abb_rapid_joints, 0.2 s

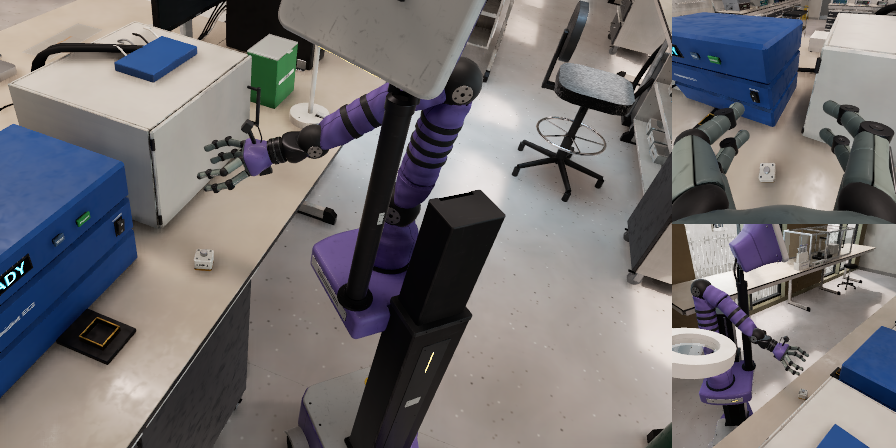R joints -41 -14 30 143 -1 -17 97, 214 440 275, 36 85 -39, 92 -39 2, 88, tips 18 -52 147, 18 52 146, -18 52 146, -18 -52 146. Torso joints 559. Camera -805 699 1031, 65 -40 -65, -41 -90 13
MoveAbsJ [-40.5,-14.0,29.5,142.5,-0.9,-17.4,96.7], vmax, fine, tool0;
g_MoveTo 87.9;
Set_thumb [18.4,-52.1,146.6];
Set_index [18.4,51.9,146.4];
Set_middle [-18.4,51.9,146.4];
Set_ring [-18.4,-51.9,146.4];
Set_torso [559.4];

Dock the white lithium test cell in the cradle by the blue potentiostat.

MoveAbsJ [-28.7,-5.0,46.5,142.6,17.1,-20.5,80.0], vmax, fine, tool0;
g_MoveTo 87.8;
Set_thumb [18.4,-51.7,146.4];
Set_index [18.4,52.3,146.1];
Set_middle [-18.4,52.3,146.1];
Set_ring [-18.4,-52.3,146.1];
